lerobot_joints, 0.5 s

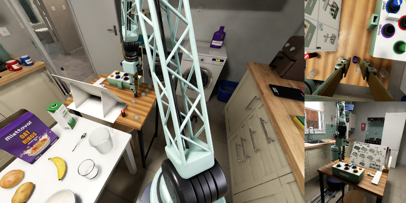R joints 23 32 112 1 36 -49, 670 -276 88, 0 1 -100, 42 -91 0, 40. Torso joints 85. Base. Camera 39 152 659, 52 -51 -69, -70 -71 0
{"j1.pos": 23.5, "j2.pos": 32.1, "j3.pos": 111.7, "j4.pos": 0.5, "j5.pos": 36.3, "j6.pos": -49.0, "grip.pos": 23, "t1.pos": 85.0, "forward.pos": 0.0, "left.pos": 0.0, "turn_left.pos": 0.0}

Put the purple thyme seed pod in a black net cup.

{"j1.pos": 23.4, "j2.pos": 33.5, "j3.pos": 112.4, "j4.pos": 0.5, "j5.pos": 34.3, "j6.pos": -49.0, "grip.pos": 23, "t1.pos": 85.0, "forward.pos": 0.0, "left.pos": -0.1, "turn_left.pos": 0.0}
